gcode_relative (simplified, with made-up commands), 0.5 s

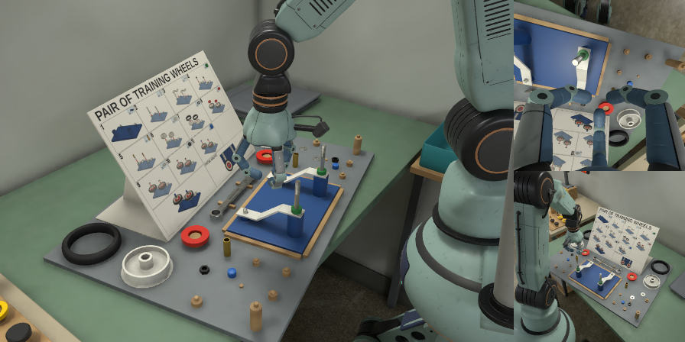R 315 120 171, 0 0 -100, 31 95 0, 24, tips 0 -21 132, 17 10 132, -17 10 132. Base. Camera 35 789 644, 35 -77 -53, -91 -42 0

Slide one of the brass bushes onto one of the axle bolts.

G91 G1 X55.3 Y52.2 Z-62.9 A0.0 B0.0 C0.0 S24.0
